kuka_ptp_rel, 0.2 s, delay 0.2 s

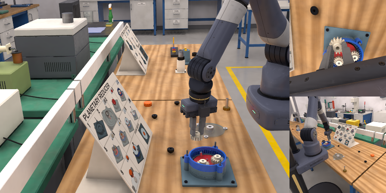R joints -35 43 100 -8 38 109, 398 213 125, 3 -8 -100, -92 -38 0, 21. Torso joints 595. Base. Camera 526 1256 655, 4 -93 -36, -100 -3 -3

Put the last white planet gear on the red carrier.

PTP_REL {A1 -0.36, A2 1.89, A3 -0.32, A4 -0.19, A5 -1.50, A6 0.82}
GRIP(9.5)
